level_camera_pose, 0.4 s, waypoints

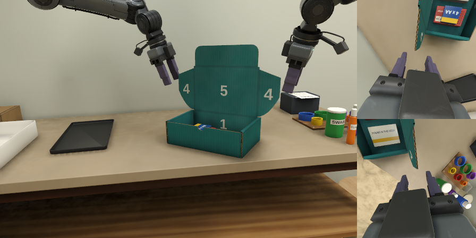R 314 133 778, -11 95 31, 53 -21 82, 50. L -30 133 999, 32 95 3, -53 21 -82, 50. Base. Camera 317, -1 28 96, 100 4 0
R578533444489595531553479582050 L492533500532595503447521418050 B500500500

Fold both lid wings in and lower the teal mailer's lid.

R572533449489595531553479582044 L500533496533594504447522418044
